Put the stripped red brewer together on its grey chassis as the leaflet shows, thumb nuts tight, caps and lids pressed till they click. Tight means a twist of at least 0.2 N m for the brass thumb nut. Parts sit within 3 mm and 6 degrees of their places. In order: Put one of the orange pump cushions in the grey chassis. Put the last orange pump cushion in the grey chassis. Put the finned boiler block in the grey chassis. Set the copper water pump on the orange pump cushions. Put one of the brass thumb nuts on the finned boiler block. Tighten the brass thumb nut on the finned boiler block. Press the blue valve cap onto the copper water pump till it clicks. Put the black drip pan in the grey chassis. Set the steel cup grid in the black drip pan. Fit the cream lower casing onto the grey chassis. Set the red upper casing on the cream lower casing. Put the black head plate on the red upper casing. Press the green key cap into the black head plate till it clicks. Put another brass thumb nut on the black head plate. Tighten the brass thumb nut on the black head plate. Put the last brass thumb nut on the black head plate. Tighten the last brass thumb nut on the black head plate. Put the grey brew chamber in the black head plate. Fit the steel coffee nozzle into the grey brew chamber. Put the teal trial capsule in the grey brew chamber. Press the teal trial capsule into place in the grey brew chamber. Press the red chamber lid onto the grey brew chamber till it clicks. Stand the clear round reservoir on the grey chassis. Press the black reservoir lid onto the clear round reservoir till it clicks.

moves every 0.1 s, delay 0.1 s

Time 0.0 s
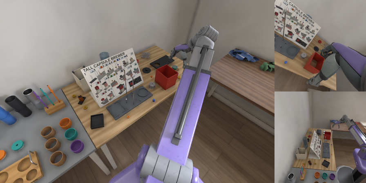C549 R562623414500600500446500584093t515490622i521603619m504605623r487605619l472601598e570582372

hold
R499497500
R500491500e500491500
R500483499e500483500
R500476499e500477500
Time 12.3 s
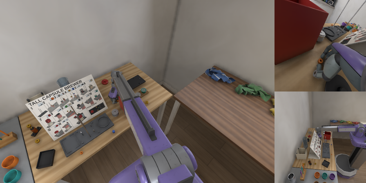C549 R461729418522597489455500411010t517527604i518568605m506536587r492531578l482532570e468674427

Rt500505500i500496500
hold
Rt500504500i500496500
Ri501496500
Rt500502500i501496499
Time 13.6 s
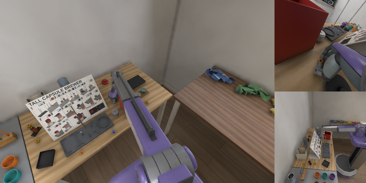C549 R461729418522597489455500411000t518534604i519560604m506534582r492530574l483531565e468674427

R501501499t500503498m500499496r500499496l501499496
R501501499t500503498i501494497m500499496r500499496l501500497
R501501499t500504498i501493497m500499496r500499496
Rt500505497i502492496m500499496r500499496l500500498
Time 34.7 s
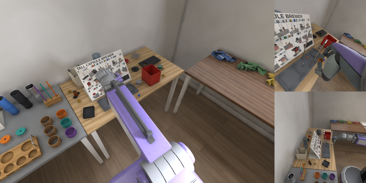C549 R463661410479597514556500583000t518535604i519560604m507533570r492529564l483531557e475613357

R509459512500483500500
R509470515500481500500
R509482517501481501500
R509490517501481501500
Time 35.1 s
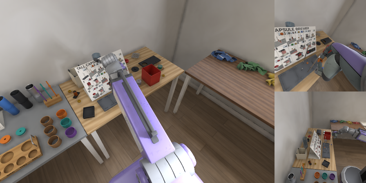C549 R466646415477597509537500593000t518535604i519560604m507533570r492529564l483531557e482604361

R508495517500481500500
R508498518500481500500
R508500518500482501500
R508503518501481501500
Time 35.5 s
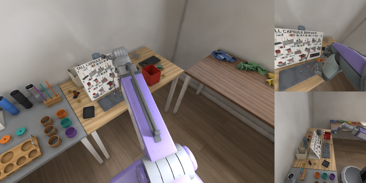C549 R469644422476597502509501600000t518535604i519560604m507533570r492529564l483531557e491601370

R508509517501481500500
R507522516500483500500
R506536514500485500500
R505546509500490500500
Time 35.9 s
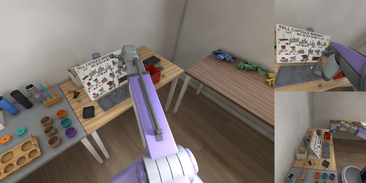C549 R472651430476597494479500598000t518535604i519560604m507533570r492529564l483531557e500609383

R503551504500495500500
R502553502500498500500
R501554501500498500500
R501553501
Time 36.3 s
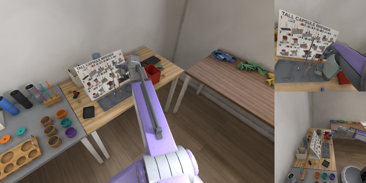C549 R473673432476597492472501596000t518535604i519560604m507533570r492529564l483531557e502628386

R501552500501499500500
R501552500
R501552501500499500500
R501549501500499500500
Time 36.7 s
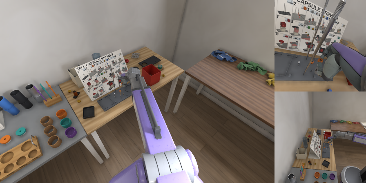C549 R473697432476597492470500595000t518535604i519560604m507533570r492529564l483531557e502647387

R501544500
R501535500
R501525500
R500513499500499500500
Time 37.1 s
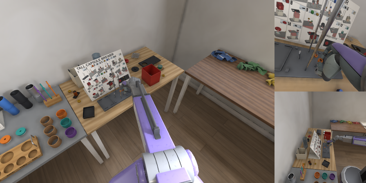C549 R473713433476597492469500595000t518535604i519560604m507533570r492529564l483531557e502658388

R500504499t500503497i501495498l500501500
Rt500501498i500498499
Rl500500501
Rm500500501
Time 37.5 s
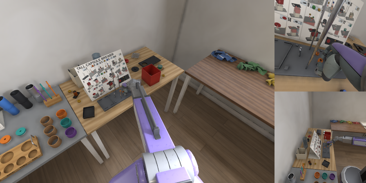C549 R473716433476597492468500595000t518535603i518561604m507533570r492529564l483531556e502661388

Ri501496498r500500499l501500502
hold
hold
R500499499
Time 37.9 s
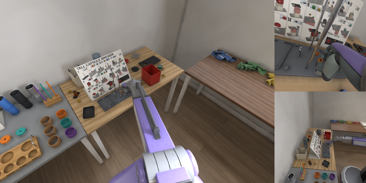C549 R473716433476597492468500595000t518534603i519561604m507532571r492529564l483531557e502661388

hold
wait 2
R500502500
R500504499
R500504499
